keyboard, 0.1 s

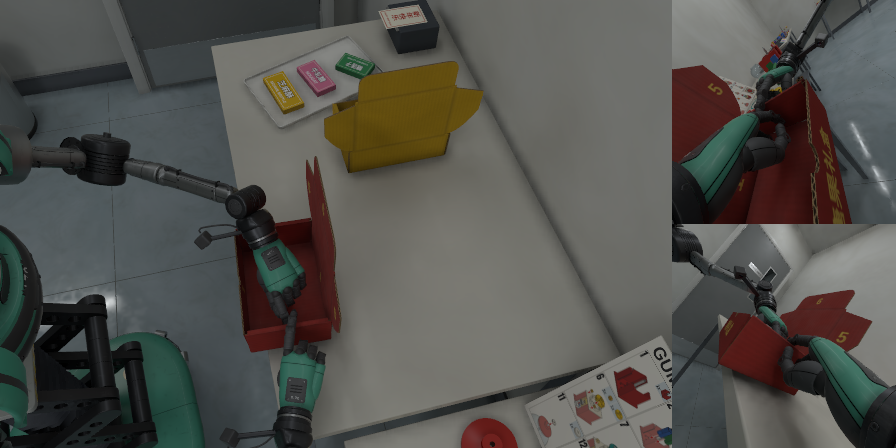R -70 1028 388, 9 64 77, 8 -77 63, 0, tips 33 80 93, 29 113 120, 5 40 64, -10 37 59, -22 38 55. L -106 1037 475, 14 96 -23, -48 27 84, 0, tips 33 -78 95, 29 -110 121, 6 -40 64, -10 -37 58, -22 -38 55. Base. Camera 1842, 0 84 54, 100 0 0

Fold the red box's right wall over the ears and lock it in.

-
